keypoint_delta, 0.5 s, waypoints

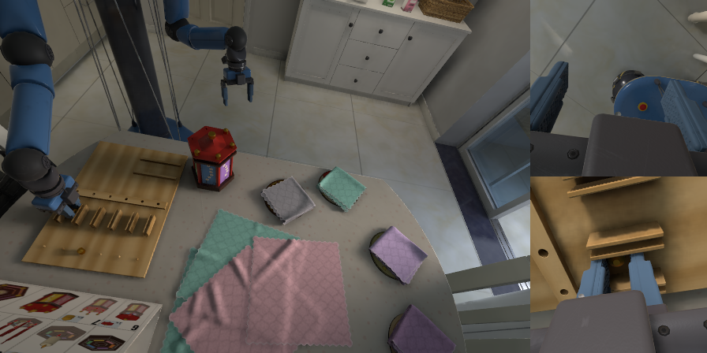R -458 744 346, 0 100 0, -11 0 -99, 23. L -9 662 837, 11 97 -24, -92 0 -40, 94. Base. Camera 768, 13 81 58, 99 -15 0

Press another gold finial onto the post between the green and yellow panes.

R500501500497499478502499524 L500500500 B500500500
